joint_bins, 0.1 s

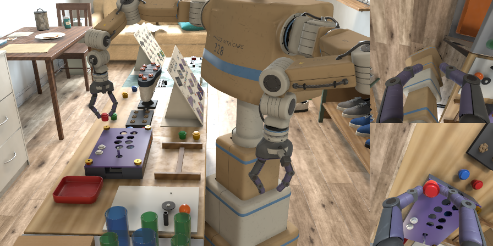R joints 95 52 -119 85 -64 5 -49, 398 -431 118, 1 0 -100, -99 13 -1, 29, tips 0 -23 146, 0 22 147. L joints 101 68 -114 137 -77 -8 -45, 246 367 163, 0 0 -100, 93 -37 0, 32, tips 0 24 146, 0 -24 147. Torso joints 589. Base. Camera 871 969 749, -47 -77 -43, -85 53 -2

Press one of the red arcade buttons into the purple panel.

129 120 133 135 123 127 142 28 128 128 128 128 128 128 128 128 128 128 128 128 128 65 128 128 128 128 128 128 128 128 128 128
